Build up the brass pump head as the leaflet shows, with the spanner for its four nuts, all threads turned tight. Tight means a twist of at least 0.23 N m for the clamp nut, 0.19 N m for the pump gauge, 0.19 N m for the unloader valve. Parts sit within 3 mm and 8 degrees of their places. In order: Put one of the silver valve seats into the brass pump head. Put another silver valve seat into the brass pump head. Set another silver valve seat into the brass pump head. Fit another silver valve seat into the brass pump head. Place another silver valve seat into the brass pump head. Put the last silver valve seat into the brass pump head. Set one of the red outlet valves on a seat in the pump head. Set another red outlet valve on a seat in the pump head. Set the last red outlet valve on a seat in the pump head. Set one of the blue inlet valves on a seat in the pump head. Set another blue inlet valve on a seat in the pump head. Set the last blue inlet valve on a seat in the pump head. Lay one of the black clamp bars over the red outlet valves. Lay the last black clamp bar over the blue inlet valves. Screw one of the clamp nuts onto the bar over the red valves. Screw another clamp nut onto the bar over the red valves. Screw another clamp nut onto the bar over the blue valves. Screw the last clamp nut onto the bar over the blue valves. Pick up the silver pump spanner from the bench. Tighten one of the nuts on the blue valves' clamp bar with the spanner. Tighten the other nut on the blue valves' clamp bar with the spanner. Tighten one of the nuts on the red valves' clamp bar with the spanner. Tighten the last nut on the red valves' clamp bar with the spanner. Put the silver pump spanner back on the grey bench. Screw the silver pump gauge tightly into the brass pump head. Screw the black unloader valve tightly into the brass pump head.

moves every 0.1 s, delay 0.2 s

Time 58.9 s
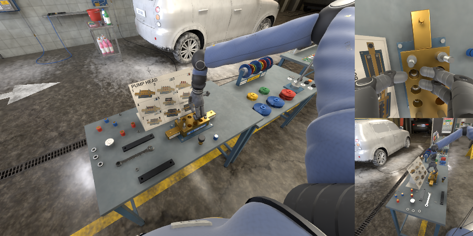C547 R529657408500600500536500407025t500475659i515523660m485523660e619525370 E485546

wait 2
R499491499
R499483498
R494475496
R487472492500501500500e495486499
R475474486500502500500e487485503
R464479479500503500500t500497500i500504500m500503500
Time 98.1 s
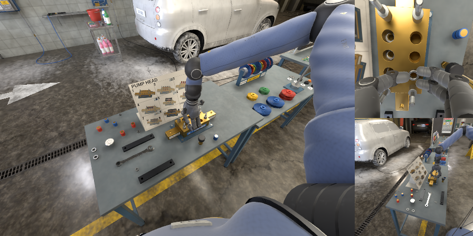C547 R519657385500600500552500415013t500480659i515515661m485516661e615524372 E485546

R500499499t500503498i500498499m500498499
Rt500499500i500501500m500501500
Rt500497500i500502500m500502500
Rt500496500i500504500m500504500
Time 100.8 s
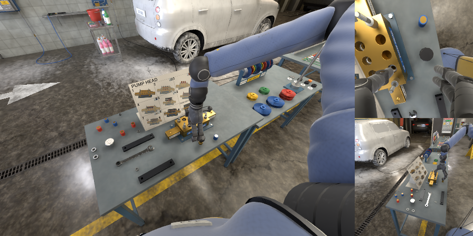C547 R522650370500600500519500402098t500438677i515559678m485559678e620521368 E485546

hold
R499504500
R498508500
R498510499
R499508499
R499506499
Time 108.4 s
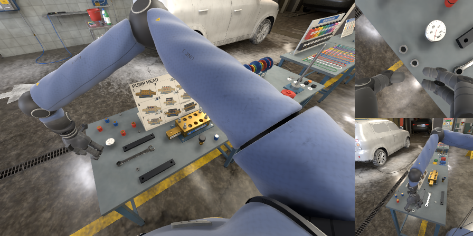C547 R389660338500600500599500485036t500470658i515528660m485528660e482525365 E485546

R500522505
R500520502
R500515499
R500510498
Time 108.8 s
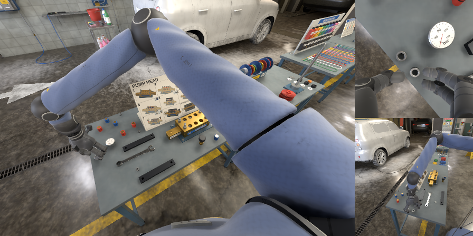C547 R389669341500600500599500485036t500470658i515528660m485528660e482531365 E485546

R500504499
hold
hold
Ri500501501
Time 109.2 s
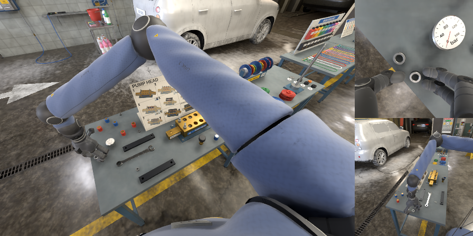C547 R389674341500600500599500485036t500470658i515528660m485528660e481534366 E485546

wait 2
R500497499
R499494499t500504501i500497501m500496501
Rt500505500i500495500m500495500
R500496499m500495500
Rt500504500i500495500m500495500
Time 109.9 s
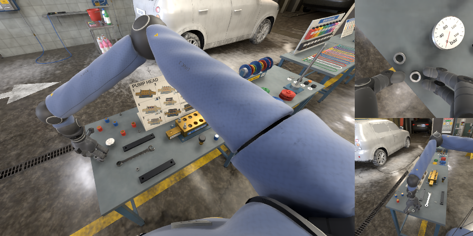C547 R389673341500600500599500485035t500470658i515528660m485528660e481534365 E485546

Ri500495500m500495500
Ri500495500m500495500
Rt500503500i500495500m500495500
Rt500504500i500495500m500495500
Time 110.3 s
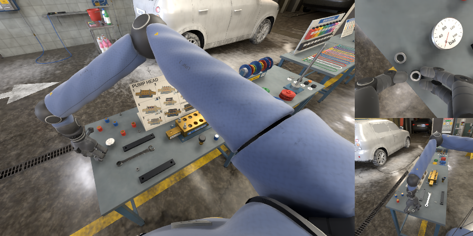C547 R389672341500600500599500485024t500476659i515522660m485522660e481533365 E485546

Rt500504500i500495500m500495500
Rt500504500i500495500m500495500
Rt500499500i500498500m500499500
Rt500503497i500497498m500497498
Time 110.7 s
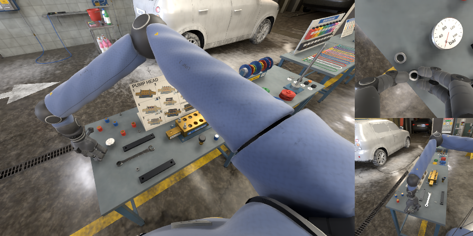C547 R389672341500600500599500485015t500479659i515516660m485516660e481533365 E485546

Rt500507495i500495496m500494496
Rt500510494i500493495m500493495
Rt500510495i500493496
Rt500511495i500492496m500491496
hold
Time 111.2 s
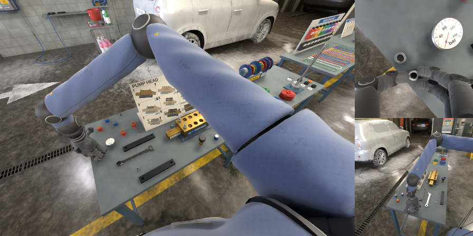C547 R389672341500600500599500485014t500479659i515515660m485516660e481533365 E485546

hold
R500495499
R500490499
R500486499
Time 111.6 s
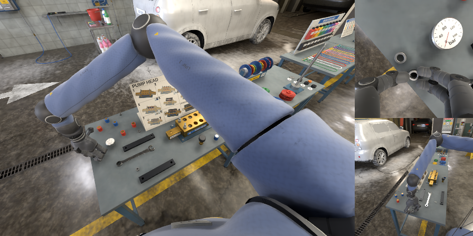C547 R389672341500600500599500485014t500479659i515516660m485516661e481533365 E485546

R501486498
R501486499
R501486500
R506486502500501500500
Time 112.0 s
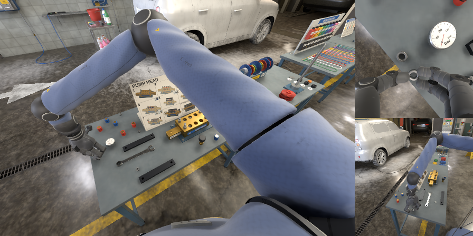C547 R389668341500600500599500485014t500480659i515516660m485516661e482530365 E485546

R514486504500503500500
R526486508500505500500
R536486512500506499500e532488515
R546487515500508499500e541487518
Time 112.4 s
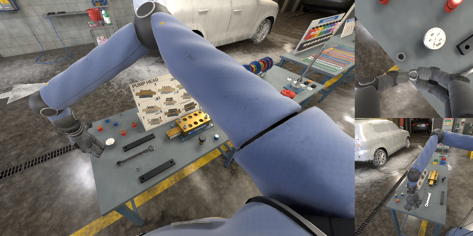C547 R392662342500600500599500483014t500480659i515516660m485516661e486527367 E485546

R550487516500509500500e547489519
R553488517500509500500e551492519
R553488518500509499500e552491517
R552489518499509499500e552492515
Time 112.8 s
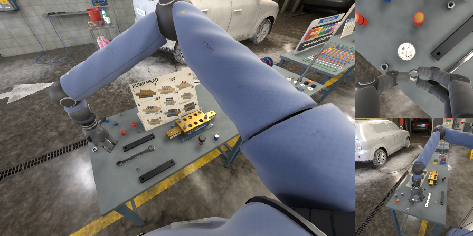C547 R409657348500600501596501472014t500480659i515516660m485516661e502521374 E485546

R551489517499509499500
R552489517500510499500
R552489517500510499500
R552489517500509499500e555493506
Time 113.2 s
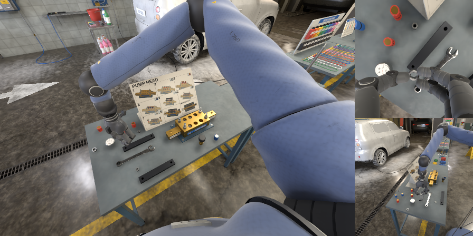C547 R431653356499600500592501460014t500480659i515516660m485516661e524517380 E485546

R552489517500509499500e555492503
R551488517500509499500e556493501
R551489517500509499500e556494499
R552489518500509499500e556494496
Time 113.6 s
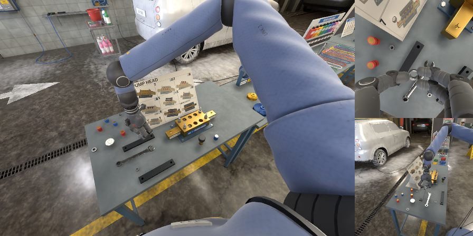C547 R452648363499600500585501448014t500480659i515516660m485516661e547514383 E485546

R552489517500510499500e557495494
R552489517500510499500e557496492
R551489517500509499500e556497490
R551488517500509499500e556497487
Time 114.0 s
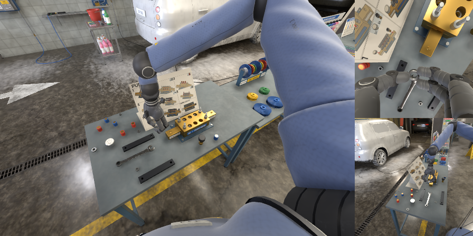C547 R474644371500600500577501437014t500480659i515516660m485516661e571511381 E485546

R551489517500510499500e555499485
R552489518500510499500e554500483
R552491518500509499500e553503482
R551497517500509499500e551504481
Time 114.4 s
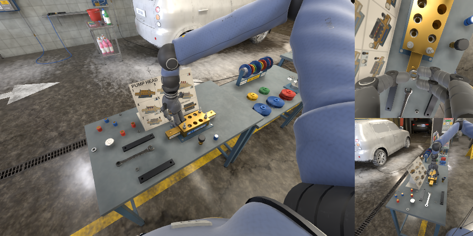C547 R496640379500600500568500427014t500480659i515516660m485516661e594509376 E485546

R549503516500509499500e546509482
R542512514500508499500e538513486
R533520511500506499500e526517492
R521527507501504499500e515519498
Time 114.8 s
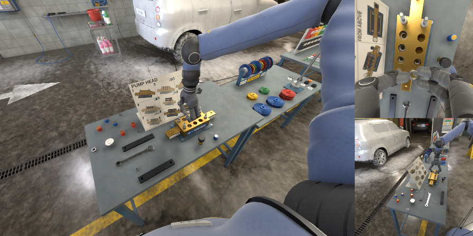C547 R517639386500600500558500418014t500480659i515516660m485516661e615511368 E485546

R511529503e508519502
R504525501501501500500e501517504
R501517499
R500507499
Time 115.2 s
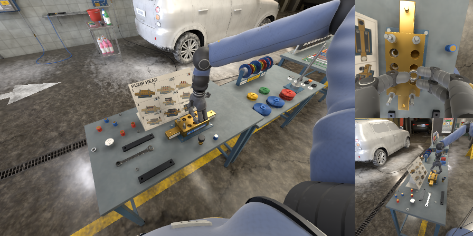C547 R527650390500600500552500415014t500480659i515515660m485516661e622518366 E485546

hold
R499498499
hold
hold
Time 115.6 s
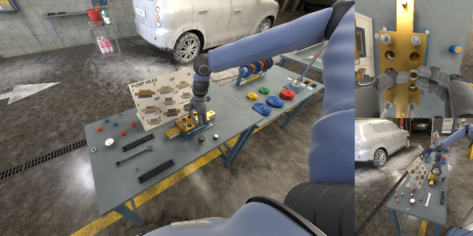C547 R528655390500600500552500415014t500480659i515516660m485516661e622521367 E485546

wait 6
R498498498
hold
hold
hold
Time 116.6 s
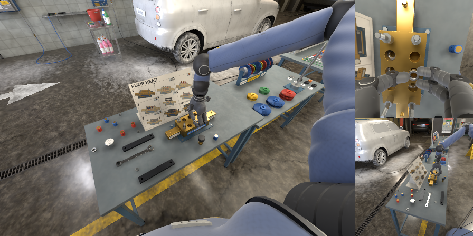C547 R528655390500600500552500415014t500480659i515516660m485516661e622521367 E485546

R499501498
R498502498
R498502498
R498501499
R499501499
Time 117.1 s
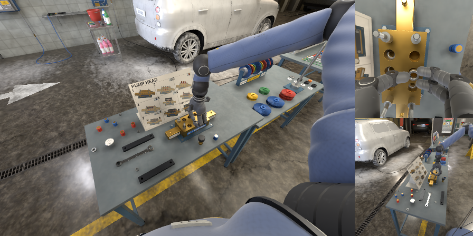C547 R527655390500600500552500415014t500480659i515516660m485516661e622521368 E485546

Ri500492496m500490494
R500500499
hold
hold
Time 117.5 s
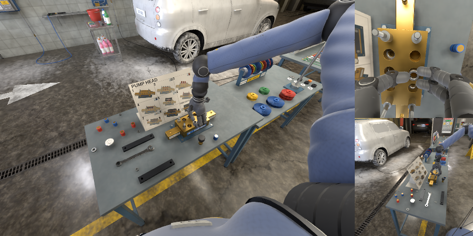C547 R527656390500600500552500415014t500480659i515515660m485516661e621522368 E485546

hold
hold
R499497498
R499495498
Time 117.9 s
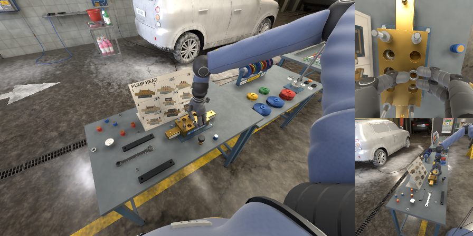C547 R527656390500600500552500415014t500479659i515515660m485516660e621522368 E485546

R499495499
hold
R499498499
hold
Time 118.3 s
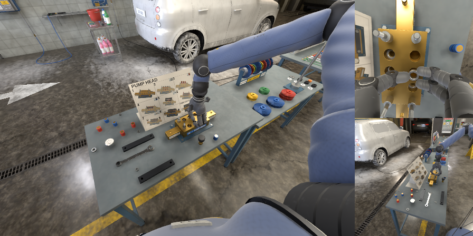C547 R527655390500600500552500415014t500479659i515515660m485515660e622521368 E485546

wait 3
R500499499
R501500499
hold
R500501499
R499501499i500493497m500491496
R499501499
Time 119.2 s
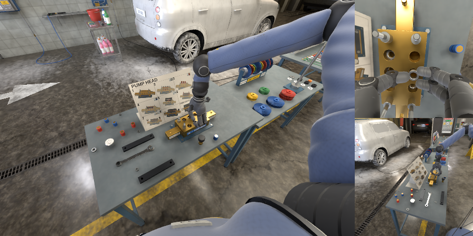C547 R528656390500600500552500415014t500479659i515515660m485515660e622522367 E485546

hold
hold
hold
hold
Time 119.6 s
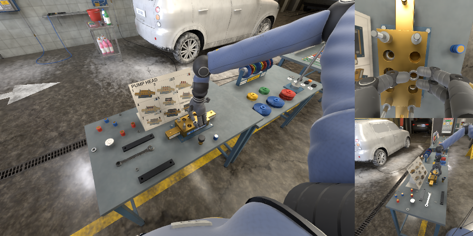C547 R528657390500600500552500415014t500480659i515515660m485516661e622522368 E485546

hold
R499500498
R499501498
hold
Rt500508495i500494497m500493496
Rt500503499i500498499m500498499
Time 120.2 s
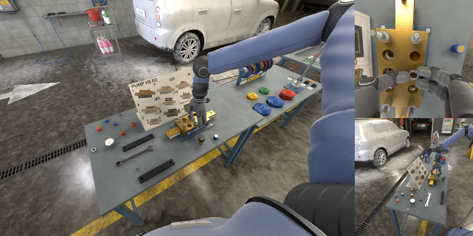C547 R528657390500600500552500415014t500480659i515515661m485516661e622522368 E485546

Rt500499500i500501500m500501500
Rt500498500i500502500m500502500
Rt500496500i500504500m500504500
Rt500495500i500507500m500507500
Rt500498500
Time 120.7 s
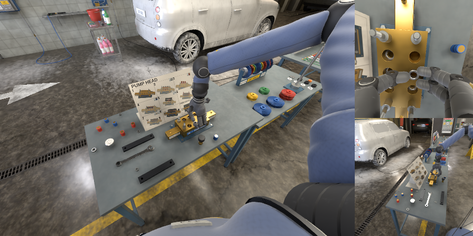C547 R528657390500600500552500415015t500479659i515516661m485516661e622523368 E485546

Rt500500499
hold
hold
hold
